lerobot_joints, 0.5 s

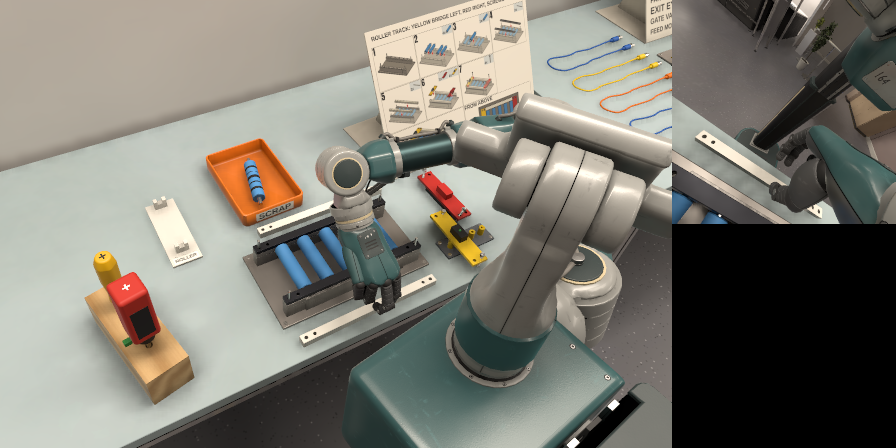R joints 80 51 -90 120 116 -95 -103, 315 -131 61, 0 0 -100, -99 12 0, 30, tips 15 24 124, 24 69 126, 6 69 125, -10 40 66, -22 39 60. Torso joints 682. Base. Camera -61 294 865, 50 -43 -75, -61 -79 6
{"j1.pos": 79.6, "j2.pos": 51.0, "j3.pos": -89.8, "j4.pos": 119.8, "j5.pos": 116.0, "j6.pos": -95.5, "j7.pos": -103.1, "grip.pos": 31, "thumb_x.pos": 15.2, "thumb_y.pos": 24.0, "thumb_z.pos": 124.4, "index_x.pos": 24.0, "index_y.pos": 69.1, "index_z.pos": 125.8, "middle_x.pos": 6.0, "middle_y.pos": 69.0, "middle_z.pos": 125.4, "ring_x.pos": -10.2, "ring_y.pos": 40.1, "ring_z.pos": 65.7, "little_x.pos": -21.6, "little_y.pos": 38.8, "little_z.pos": 59.6, "t1.pos": 681.5, "forward.pos": 0.0, "left.pos": 0.0, "turn_left.pos": 0.0}

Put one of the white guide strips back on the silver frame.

{"j1.pos": 77.5, "j2.pos": 50.8, "j3.pos": -90.5, "j4.pos": 119.2, "j5.pos": 113.7, "j6.pos": -94.3, "j7.pos": -104.0, "grip.pos": 31, "thumb_x.pos": 15.4, "thumb_y.pos": 23.8, "thumb_z.pos": 124.5, "index_x.pos": 24.0, "index_y.pos": 69.1, "index_z.pos": 125.7, "middle_x.pos": 5.9, "middle_y.pos": 69.1, "middle_z.pos": 125.4, "ring_x.pos": -10.3, "ring_y.pos": 40.0, "ring_z.pos": 65.6, "little_x.pos": -21.4, "little_y.pos": 38.6, "little_z.pos": 59.7, "t1.pos": 683.1, "forward.pos": 0.0, "left.pos": 0.0, "turn_left.pos": 0.0}
